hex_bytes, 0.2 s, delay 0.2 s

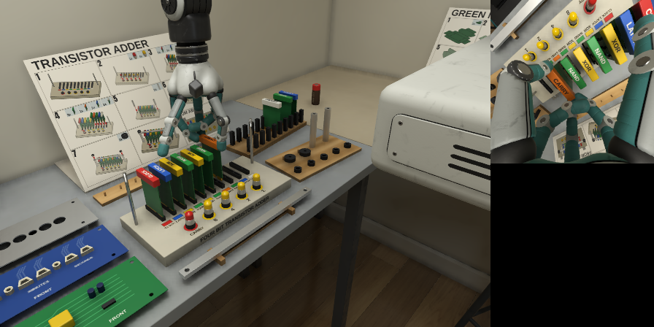R -101 318 660, 2 99 -11, -70 9 71, 37, tips 0 -60 148, 111 -36 129, 6 8 142, -6 8 142, 16 5 117. Base. Camera 441, -2 50 86, 100 4 0

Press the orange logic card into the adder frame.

7F880887A800800800DCE800800800800800800800800800800800800800800800800800800
